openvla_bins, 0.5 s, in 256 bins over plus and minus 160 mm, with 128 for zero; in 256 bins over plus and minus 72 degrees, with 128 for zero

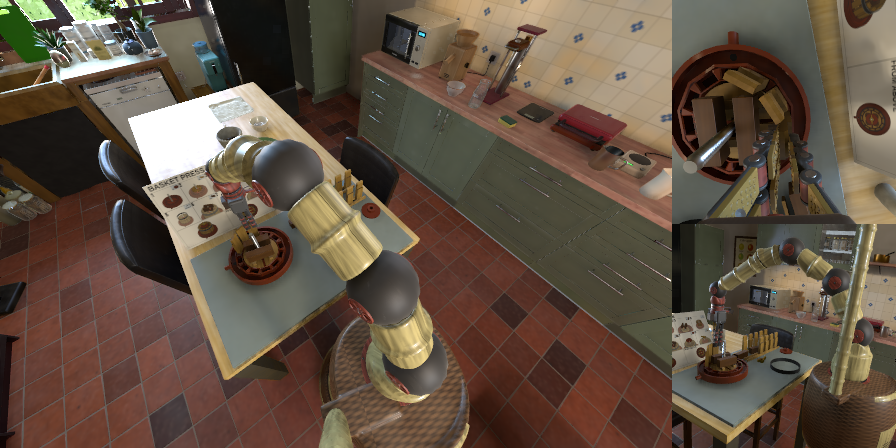R -336 -4 908, -1 56 83, -41 -76 51, 9. Base. Camera 911, 1 -57 -82

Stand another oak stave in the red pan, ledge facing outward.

128 128 128 128 128 128 40 128 128 128
